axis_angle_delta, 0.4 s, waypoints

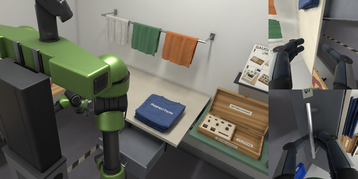R 346 -109 716, 87 -2 -49, 49 -2 87, 0, tips 0 -9 143, 12 -3 143, -12 -3 142. L 410 158 1001, 87 -3 -50, -50 2 -87, 50, tips 0 34 145, 12 -33 147, -12 -33 146. Base. Camera -410 -595 1854, 74 41 -53, 52 -85 8

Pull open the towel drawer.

right position: -2.3 -0.3 0.2; rotation: -0.59 0.81 0.03 0.5; thumb: 0.0 2.0 -1.1; index: 0.0 -1.0 -0.6; middle: 0.0 -0.8 -0.6
left position: -0.1 0.0 0.0; rotation: 0.26 -0.97 0.01 0.1; gripper: 5.0; thumb: 0.0 0.0 0.0; index: 0.0 0.0 0.0; middle: 0.0 0.0 0.0
base: 0.0 0.0 0.0
